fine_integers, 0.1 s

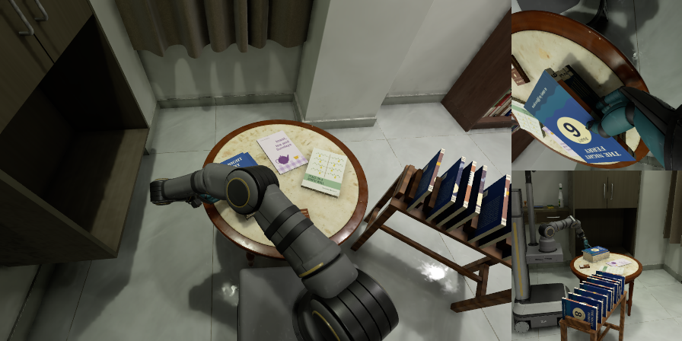R 459 233 546, 50 -86 -7, -3 6 -100, 6, tips 11 30 104, 19 48 105, 5 49 105. Base. Camera 14 156 1236, 60 -3 -80, -5 -100 0
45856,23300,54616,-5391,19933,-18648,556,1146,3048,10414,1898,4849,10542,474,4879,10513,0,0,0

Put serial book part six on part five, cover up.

45858,23334,54412,-5449,19915,-18646,0,1278,4870,9674,1749,3772,10128,460,4141,10179,-7,5,5
